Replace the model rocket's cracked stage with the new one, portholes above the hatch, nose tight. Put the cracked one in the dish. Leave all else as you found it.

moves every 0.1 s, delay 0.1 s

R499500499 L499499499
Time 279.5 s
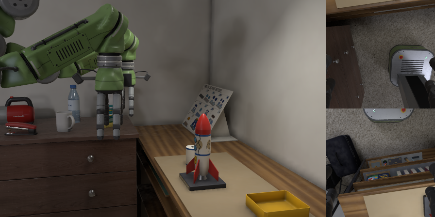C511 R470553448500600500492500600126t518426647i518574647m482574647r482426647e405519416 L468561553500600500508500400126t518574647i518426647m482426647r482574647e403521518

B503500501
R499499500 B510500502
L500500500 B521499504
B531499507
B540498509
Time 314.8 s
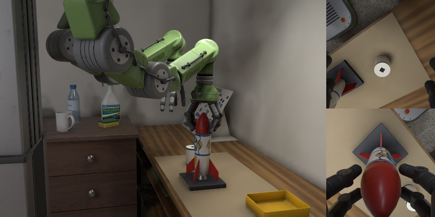C511 R537571522500600500418500557049t519467647i518533647m482533647r482467646e492525462 L513561575500600499538501593126t518574647i518426647m482426647r482574647e457522528

R499499499500557500500
R499499499500557500500
R499499499500557500500
R499499498500555500500
R499499498500545500500
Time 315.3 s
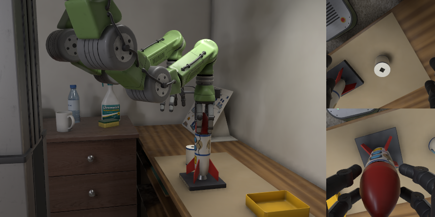C511 R537571522500600500512500599049t519467647i518533647m482533647r482467646e492528462 L513561575500600499538501593126t518574647i518426647m482426647r482574647e457522528

R499499499500532500500
R499499499500517500500
hold
hold
R499499499500498500500t500503500i500497500m500497500r500502500
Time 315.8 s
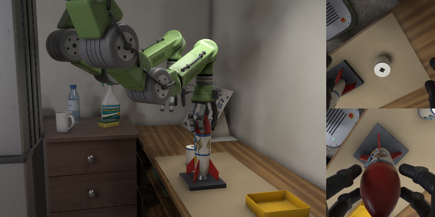C511 R537571522500600500559500581049t519467647i518533647m482533647r482467646e492529463 L513561575500600499538501593126t518574647i518426647m482426647r482574647e457522528

R499499499500496500500t500506500i500495500m500495500r500505500
R499499499500492499500
R499500498500488499500t500506500i500495500m500495500r500505500
R499499498500480500500t500501500i500495500m500495500r500505500
R500499499500471500500i500495500m500495500
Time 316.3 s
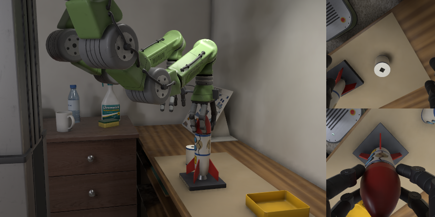C511 R537571522500600500549500587039t519473647i518528647m482528647r482472646e492529462 L513561575500600499538501593126t518574647i518426647m482426647r482574647e457522528

R500500499500458500500t500505499i500495499m500495499r500505499
R499499499500447500500t500512496i500487496m500487496r500514496
R499499498500443500500t499518494i500479492m500479492r500523492
R499499499500442500500t499518494i500477492m500477492r500524492
R500499499500442500500
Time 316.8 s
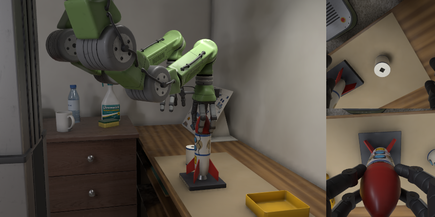C511 R537571522500600500469500595035t519475646i518526646m482526646r482474646e492527462 L513561575500600499538501593126t518574647i518426647m482426647r482574647e457522528

R499498499500442500500
R499498499500442500500
R499499499500442500500
R499499499500443500500
R499498499500443500500
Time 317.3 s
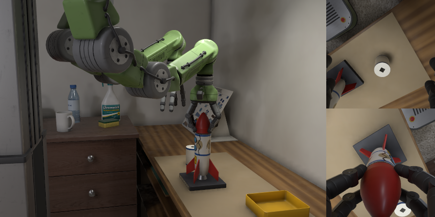C511 R537571522500600500401500516034t519475646i518526646m482525646r482474646e492524462 L513561575500600499538501593126t518574647i518426647m482426647r482574647e457522528

R499499499500442500500
R499499499500442500500
R499498499500442500500
R499498499500442500500
R499499499500442500500
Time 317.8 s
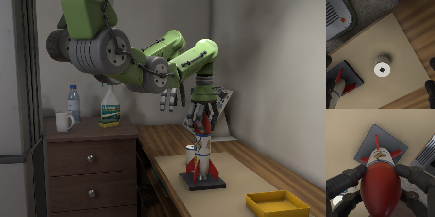C511 R537571522500600500441500420034t519475646i518526646m482525646r482474646e491521461 L513561575500600499538501593126t518574647i518426647m482426647r482574647e457522528

R499498499500442500500
R499498499500442500500
R499498499500442500500
R499498499500442500500
R499497499500443500500
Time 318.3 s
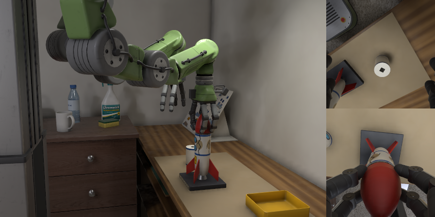C511 R537571522500600500545499411034t519475646i518526646m482526646r482475646e491517461 L513561575500600499538501593126t518574647i518426647m482426647r482574647e457522528

R499498498500443500500
R499498498500444500500
R499498499500455500500
R499498499500468501500
R499499498500483501500
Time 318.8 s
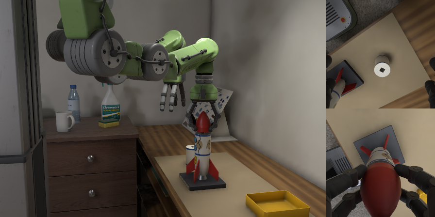C511 R537570522501600500600499491034t519475646i518526646m482526646r482475646e490513460 L513561575500600499538501593126t518574647i518426647m482426647r482574647e457522528

hold
hold
R499499499
Lt500497500i500503500m500503500r500497500
R499496499 Lt500492500i500509500m500509500r500491500
R499493498 L499499498t500488500i500512500m500512500r500488500
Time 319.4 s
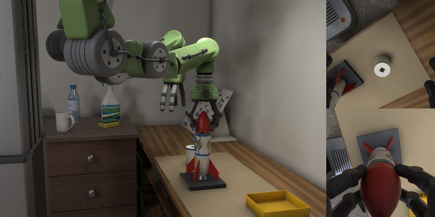C511 R537570522500600500600500505034t519475646i518526646m482526646r482475646e491512460 L513561575500600499538501593126t518572647i518428647m482428647r482572647e457522528

R500490494500502500500 L502499492500498500500t500489500i500511500m500511500r500489500
R501489487500505500500 L505499484500495500500t500492500i500511500m500511500r500489500
R503490473500511500500 L510499473500491500500t500494500i500511500m500511500r500489500
R505493460500517500500 L515499463500489500500t500495500i500511500m500511500r500489500
R507496450500522500500 L518499457500487500500t500495500i500511500m500511500r500489500
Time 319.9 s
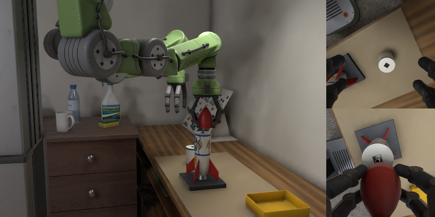C511 R538565514500600500600500493034t519475646i518526646m482526646r482475646e490510456 L516561567500600499528501596096t518558647i518446647m482446647r482554647e456521526

R507497446500524500500 L519499455500486500500t500493500i500511500m500511500r500489500
R507498445499525500500 L519500455500485500500t500492500i500511500m500511500r500489500e503500493
R508499445499525500500 L518501456500485500500t500491500i500510500m500510500r500490500e505501494
R508499445499525500500 L519503456499486499500t500491500i500505500m500505500r500495500e507503495
R508498445499525500500 L519504456499486499500t500491500i500504500m500504500r500496500e510503495
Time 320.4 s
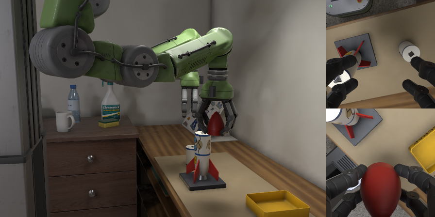C511 R543564485500600501587500450034t519475646i518526646m482526646r482475646e484515439 L527561543499600500502500600070t518547647i518461647m482461647r482539647e456520521

R507499444499525500500 L517506458499486500500t500492500
R508498444499525500500e492505481 L516505461499487500500t500494499i500514498m500514498r500486498
R508498444499525500500e493505484 L512504470499490499500t500499500i500501500m500501500r500499500
R508498444499525500500e495502486 L508503482500494499500t500499500
R507498445499525500500e496501487 L503501491500497499500
